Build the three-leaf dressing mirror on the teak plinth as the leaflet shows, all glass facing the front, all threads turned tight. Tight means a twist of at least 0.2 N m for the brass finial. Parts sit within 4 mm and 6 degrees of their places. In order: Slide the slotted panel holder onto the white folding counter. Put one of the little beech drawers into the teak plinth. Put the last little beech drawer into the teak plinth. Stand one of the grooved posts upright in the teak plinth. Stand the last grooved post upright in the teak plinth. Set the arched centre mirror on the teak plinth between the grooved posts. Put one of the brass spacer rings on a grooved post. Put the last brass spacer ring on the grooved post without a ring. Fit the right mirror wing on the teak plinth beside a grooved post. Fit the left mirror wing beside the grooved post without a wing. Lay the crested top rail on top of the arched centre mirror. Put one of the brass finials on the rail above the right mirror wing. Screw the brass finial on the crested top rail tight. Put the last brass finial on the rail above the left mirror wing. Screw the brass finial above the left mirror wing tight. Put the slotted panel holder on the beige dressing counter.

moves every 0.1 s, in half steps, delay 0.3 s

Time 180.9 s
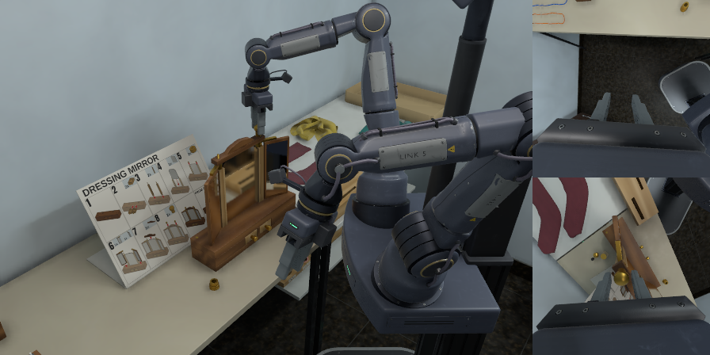C533 R492667574500600500539500408035e568589580 L508656413468594486557530576038e603587421

R502500500500398500500
R502498500500386500500e501504510
R502498500500384500500
R502500500500384500500
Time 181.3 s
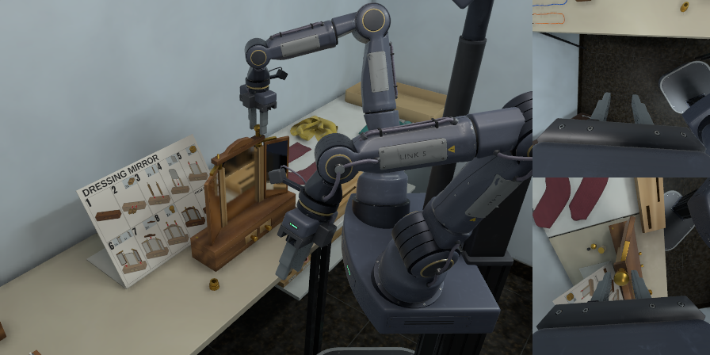C533 R492667574500600500574500433035e568590581 L508656413468594486557530576038e603587421

R502500498500382500500
R502498500500384500500
R502498500500380500500
R502498500500382500500e501506512
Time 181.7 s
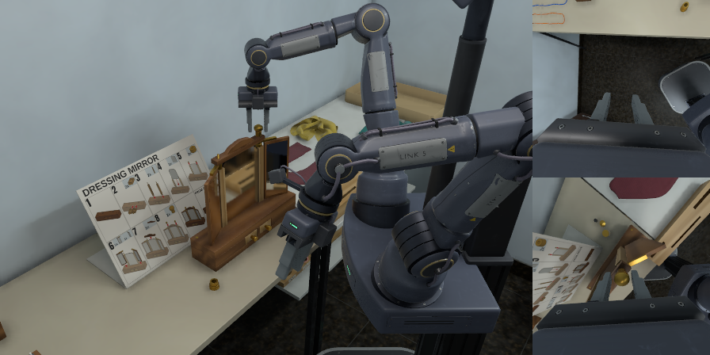C533 R492667574500600500599500513035e568590582 L508656413468594486557530576038e603587421

R502500500500382500500
R502500500500382500500
R502498500500380500500
R502498500500384500500e501506514
